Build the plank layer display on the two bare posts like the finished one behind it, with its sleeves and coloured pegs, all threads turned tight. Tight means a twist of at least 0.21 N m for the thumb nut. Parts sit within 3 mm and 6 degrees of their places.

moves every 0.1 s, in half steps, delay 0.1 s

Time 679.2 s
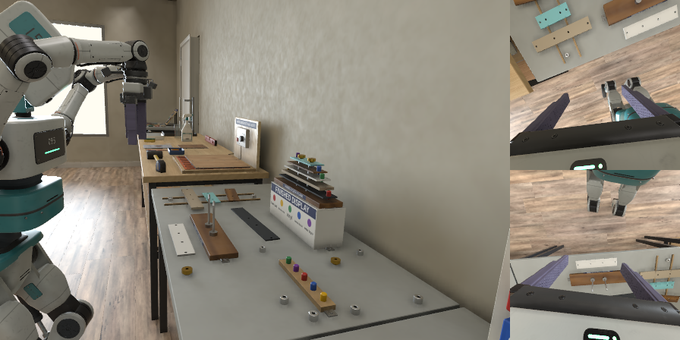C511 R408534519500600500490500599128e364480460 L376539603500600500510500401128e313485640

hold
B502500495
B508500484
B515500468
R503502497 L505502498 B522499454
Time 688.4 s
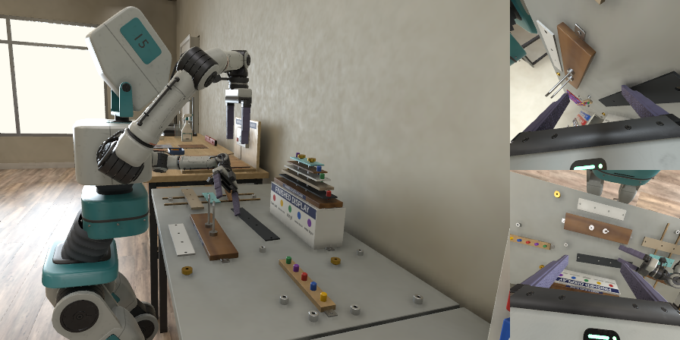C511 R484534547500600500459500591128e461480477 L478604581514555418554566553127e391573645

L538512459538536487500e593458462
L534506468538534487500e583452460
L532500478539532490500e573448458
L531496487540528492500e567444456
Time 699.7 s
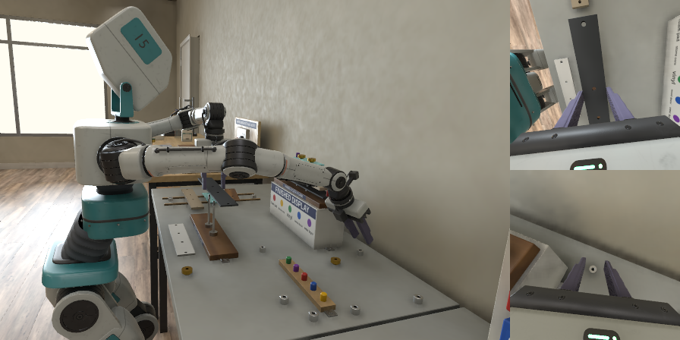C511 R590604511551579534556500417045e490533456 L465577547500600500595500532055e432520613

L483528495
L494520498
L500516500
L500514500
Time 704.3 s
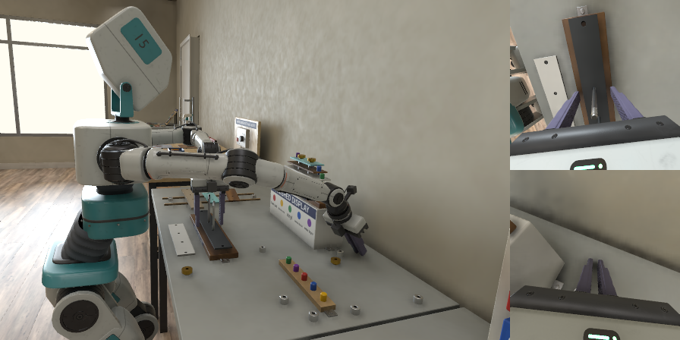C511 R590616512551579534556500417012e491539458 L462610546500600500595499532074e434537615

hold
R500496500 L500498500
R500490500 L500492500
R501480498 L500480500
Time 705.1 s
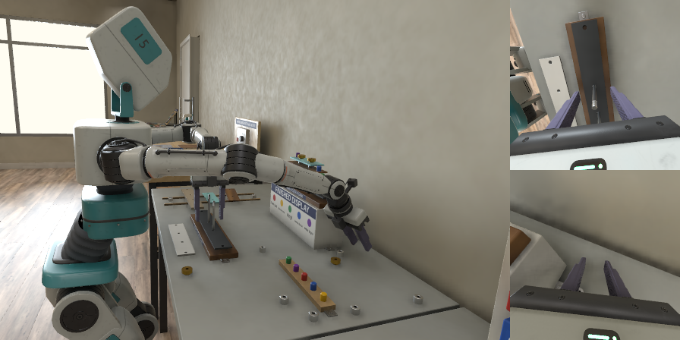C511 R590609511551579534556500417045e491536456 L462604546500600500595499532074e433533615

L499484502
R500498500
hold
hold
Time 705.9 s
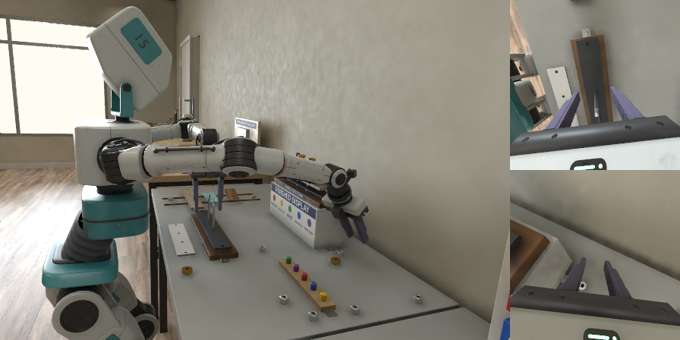C511 R585603511544583534562500421045e490532455 L459599555501600500595499532079e429531622

R450494491484476517500 L466500601e428500577
R457496494486480514500 L466500601e421506574
R470508494490486509500 L466502601e415506567
R483522495 L466502601
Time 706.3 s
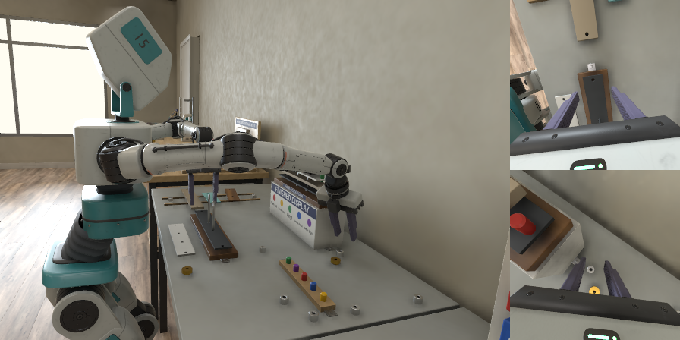C511 R575602509529590531574500433045e489529454 L451600578501600500595499532079e413532639

R492518499499498504500 L466500601
L466500601
L466502601
L467502599
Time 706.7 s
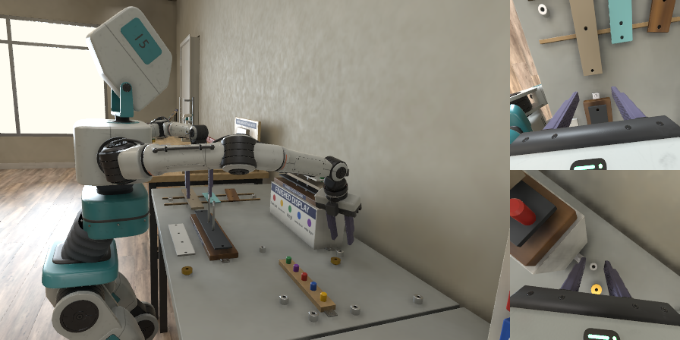C511 R573605509526591531575500434045e490530454 L444600600501600500595499532079e392534652

R501500498 L467500599
L466500601
L466502601e418502506
L468502601
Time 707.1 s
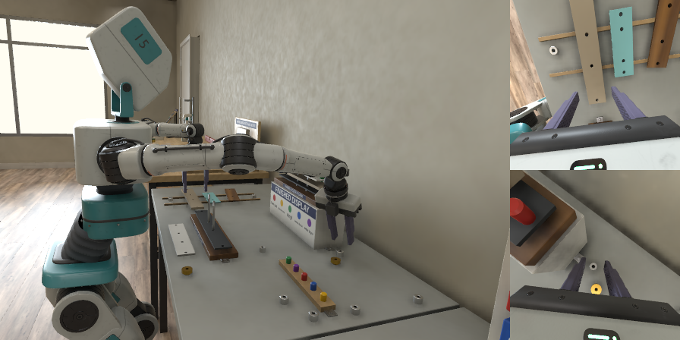C511 R573605509526591531575500434045e490530454 L436600622501600500595500532079e371537656

L470500596502498501500
L470504585
L479516558
L490526530
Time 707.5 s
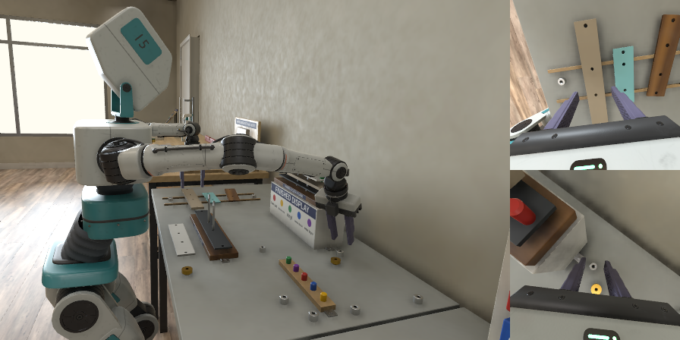C511 R573605509526591531575500434045e490531454 L430601642501600500595500533079e356538656

L497518514
hold
hold
L501500498
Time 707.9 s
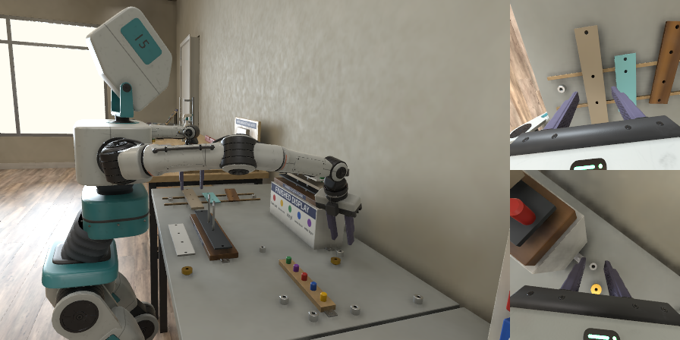C511 R573605509526591531575500434045e490531454 L429604645500600500595500533079e354539656

hold
hold
L501500498
hold
hold
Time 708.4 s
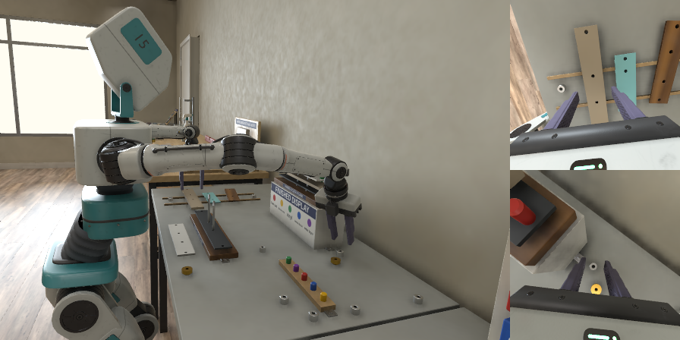C511 R573605509526591531575500434045e490531454 L429604645500600500595500533079e354539656

hold
R497522501
R496544500
R498548499
R500540500
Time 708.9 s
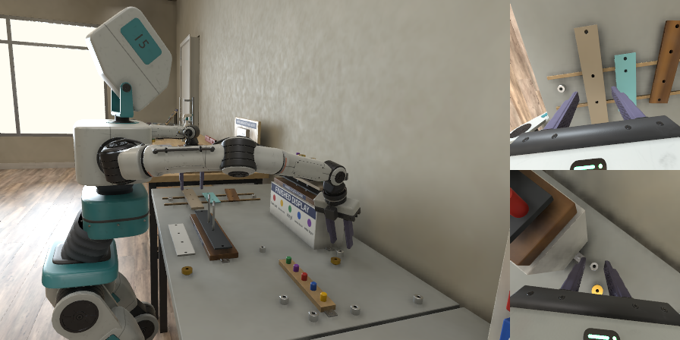C511 R573610509526591531575500434045e490533454 L429604645500600500595500533079e354539656

R500526500
R500514500
R500506500
hold
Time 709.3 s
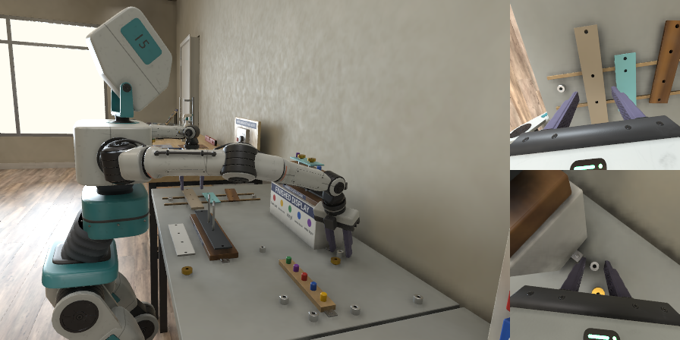C511 R573616509527591531575500434045e490536455 L429604645500600500595500533079e354539656

hold
R500500500500500500460
R500500500500500500460
R500500500500500500460
hold
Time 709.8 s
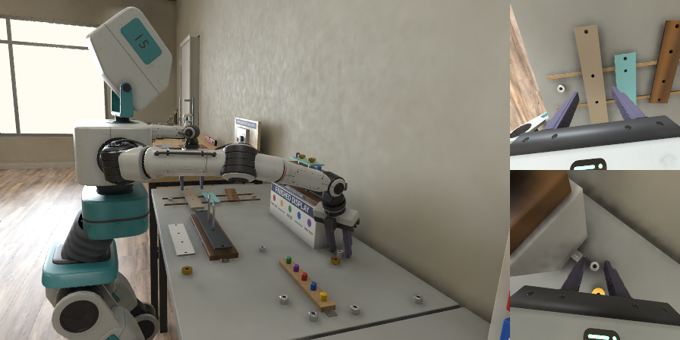C511 R573616509526591531575500434033e490536455 L429604645500600500595500533079e354539656

R500500500500500500478
hold
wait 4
R500468500
R500432500
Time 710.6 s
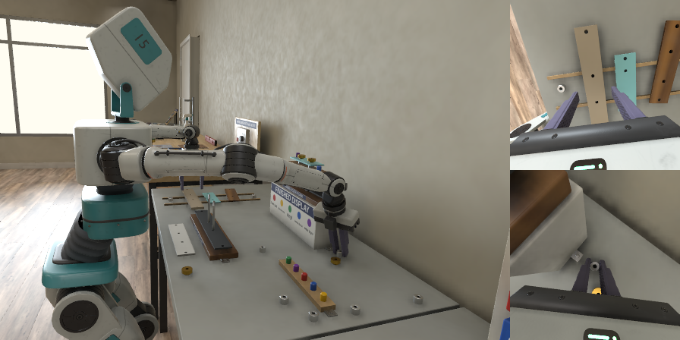C511 R573616509526591531575500434021e490536455 L429604645500600500595500533079e354539656

R498406499e493448495 L500500500
R496398500
R486394503
R473400504
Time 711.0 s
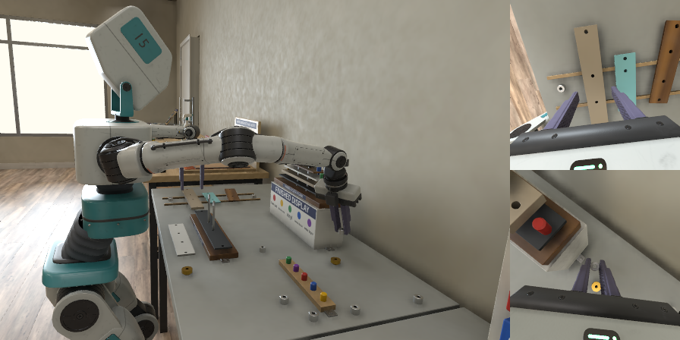C511 R572595509527591531575500434021e489526453 L429604645500600500595500533079e355539656

R448412507500502500500
R425432511500506500500
R409456513499506502500e467466444
R399476516499506502500e468480444
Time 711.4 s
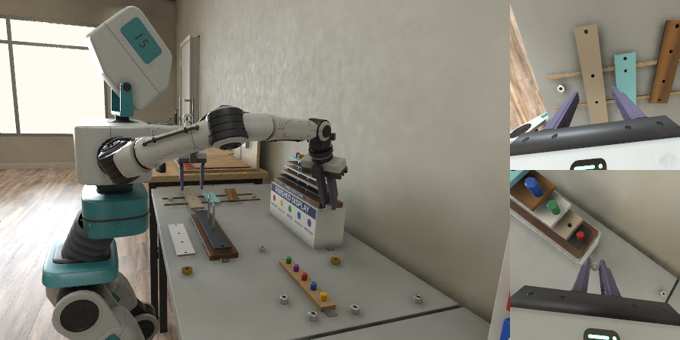C511 R559577511528591530573499432021e483514445 L429604645500600500595500533079e355539656

R396490517499508502500e468482451
R394494518501506503500e472490457
R393496520501506503500e479500466
R396496523499506502500
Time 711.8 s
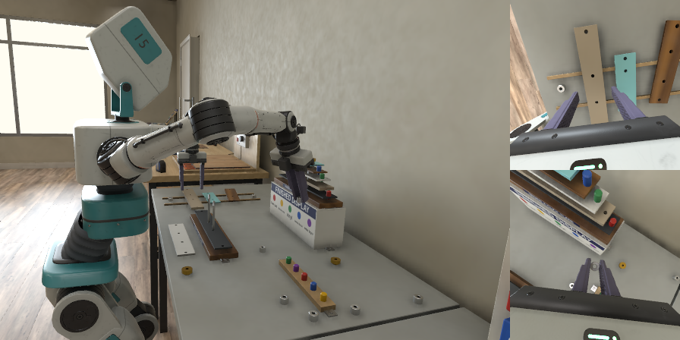C511 R536574515530591528570500428021e476510433 L429604645500600500595500533079e355539656

R396498529499506502500
R396498534499506502500
R399498537499506502500
R401498542501506503500
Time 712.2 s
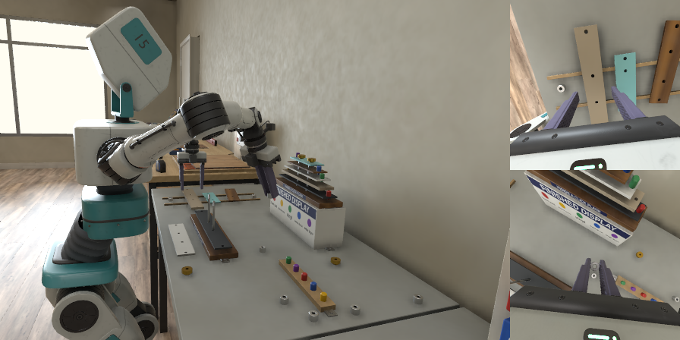C511 R513573521531591526566499425021e473507431 L429604645500600500595500533079e355539656

R402500547501508503500e497458540
R405500550500508500500e497450555
R406500553500506500500e497450566
R409500556501506503500e494452575
